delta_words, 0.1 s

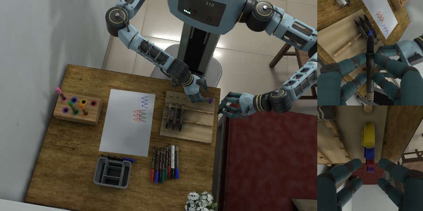R 242 1161 526, 58 81 -11, 19 0 98, 25, tips 19 -21 131, 19 21 131, -19 20 131, -19 -21 131. L 308 1068 435, -73 67 16, -45 -64 63, 6, tips 18 11 129, 19 -11 130, -19 -11 130, -19 11 131. Base. Camera 1235, 4 93 38, 100 -4 0

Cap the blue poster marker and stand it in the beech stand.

R right 1 down 18 tipaway 0 open 1i500500500m500500500r500500500 L right 0 close 6t500465475i500549445m500549442r500451443
